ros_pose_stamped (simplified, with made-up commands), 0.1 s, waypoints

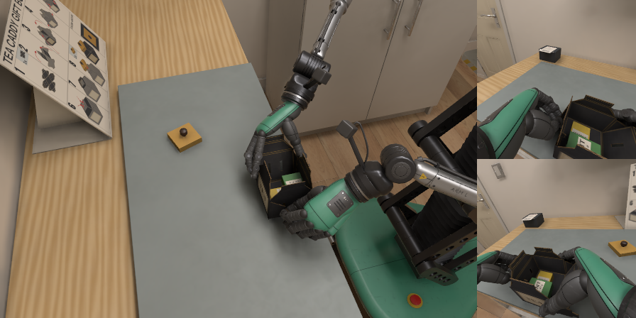R 511 -31 78, 3 71 -71, 100 -2 1, 95, tips 15 -8 124, 22 105 124, 4 99 127, -12 99 122, -28 105 102. L 520 65 62, 40 -49 -77, -77 -64 0, 0, tips 16 -45 121, 21 -58 124, 4 -58 124, -12 -55 121, -28 -57 109. Base. Camera 712 454 742, -14 -62 -77, -97 25 -2
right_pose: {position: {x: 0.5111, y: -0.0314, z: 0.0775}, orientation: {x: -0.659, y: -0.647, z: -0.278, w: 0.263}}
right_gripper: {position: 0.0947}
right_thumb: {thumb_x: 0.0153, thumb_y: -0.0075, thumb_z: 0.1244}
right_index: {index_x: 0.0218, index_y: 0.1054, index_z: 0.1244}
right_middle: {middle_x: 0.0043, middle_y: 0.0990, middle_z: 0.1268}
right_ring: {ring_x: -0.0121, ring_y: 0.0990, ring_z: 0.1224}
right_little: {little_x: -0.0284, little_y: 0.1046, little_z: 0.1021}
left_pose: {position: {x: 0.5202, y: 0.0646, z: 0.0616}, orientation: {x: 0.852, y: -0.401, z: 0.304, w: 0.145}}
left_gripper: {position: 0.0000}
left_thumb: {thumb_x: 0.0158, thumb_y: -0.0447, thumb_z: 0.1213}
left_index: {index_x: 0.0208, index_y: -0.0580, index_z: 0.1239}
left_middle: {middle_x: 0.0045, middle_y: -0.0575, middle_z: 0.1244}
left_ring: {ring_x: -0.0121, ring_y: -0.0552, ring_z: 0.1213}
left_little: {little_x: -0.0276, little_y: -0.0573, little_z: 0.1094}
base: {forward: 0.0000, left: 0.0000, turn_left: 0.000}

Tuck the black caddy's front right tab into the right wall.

right_pose: {position: {x: 0.5112, y: -0.0317, z: 0.0733}, orientation: {x: -0.664, y: -0.643, z: -0.273, w: 0.265}}
right_gripper: {position: 0.0811}
right_thumb: {thumb_x: 0.0147, thumb_y: 0.0063, thumb_z: 0.1266}
right_index: {index_x: 0.0203, index_y: 0.0959, index_z: 0.1271}
right_middle: {middle_x: 0.0042, middle_y: 0.0968, middle_z: 0.1271}
right_ring: {ring_x: -0.0122, ring_y: 0.0975, ring_z: 0.1226}
right_little: {little_x: -0.0286, little_y: 0.1055, little_z: 0.1016}
left_pose: {position: {x: 0.5266, y: 0.0635, z: 0.0619}, orientation: {x: 0.787, y: -0.516, z: 0.281, w: 0.188}}
left_thumb: {thumb_x: 0.0166, thumb_y: -0.0515, thumb_z: 0.1189}
left_index: {index_x: 0.0207, index_y: -0.0563, index_z: 0.1233}
left_middle: {middle_x: 0.0045, middle_y: -0.0551, middle_z: 0.1240}
left_ring: {ring_x: -0.0121, ring_y: -0.0565, ring_z: 0.1213}
left_little: {little_x: -0.0275, little_y: -0.0577, little_z: 0.1094}
base: {forward: -0.0005, left: 0.0000, turn_left: 0.000}
